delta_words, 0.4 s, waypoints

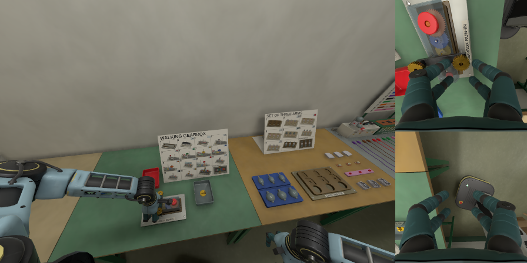R 291 652 70, 0 100 -1, 13 0 -99, 41, tips 19 -29 131, 19 28 131, -19 28 131, -19 -29 131. L -201 685 223, -6 100 0, -3 0 -100, 36, tips 18 26 131, 19 -26 131, -19 -23 131, -19 23 131. Base. Camera 780, 0 65 76, 100 0 0

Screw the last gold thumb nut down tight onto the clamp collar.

R right 0 open 1i500500500m500500500r500500500 L right 9 up 1 near 15 ccw 60 close 1t500500500i500501500m500498500r500502501 B500500500
